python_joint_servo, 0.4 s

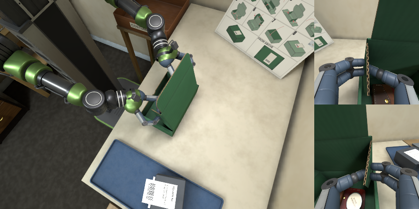R joints -3 -19 95 82 -40 11, 518 -126 154, 93 5 -36, 5 -100 0, 1, tips 0 -4 127, 12 16 131, -12 12 130. L joints -11 -16 93 81 -36 14, 538 81 159, 93 -10 -35, -10 -99 0, 0, tips 0 6 126, 12 -11 130, -12 -10 130. Torso joints 818. Base. Camera 628 -262 706, -25 28 -93, 87 48 -9
right.servo_j([-0.056, -0.338, 1.663, 1.433, -0.702, 0.184])
right.gripper.move(0.001)
right.move_thumb(0.000, -0.004, 0.127)
right.move_index(0.012, 0.016, 0.131)
right.move_middle(-0.012, 0.012, 0.130)
left.servo_j([-0.188, -0.272, 1.624, 1.407, -0.629, 0.238])
left.gripper.move(0.000)
left.move_thumb(0.000, 0.006, 0.126)
left.move_index(0.012, -0.011, 0.130)
left.move_middle(-0.012, -0.010, 0.130)
torso.move(0.818)
base.move(0.000, 0.000, 0.000)

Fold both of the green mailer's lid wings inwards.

right.servo_j([-0.049, -0.340, 1.555, 1.677, -0.723, -0.144])
right.gripper.move(0.000)
right.move_thumb(0.000, 0.000, 0.123)
right.move_index(0.012, 0.006, 0.127)
right.move_middle(-0.012, 0.006, 0.127)
left.servo_j([-0.198, -0.281, 1.528, 1.691, -0.627, -0.124])
left.move_thumb(0.000, 0.002, 0.123)
left.move_index(0.012, -0.003, 0.126)
left.move_middle(-0.012, -0.003, 0.126)
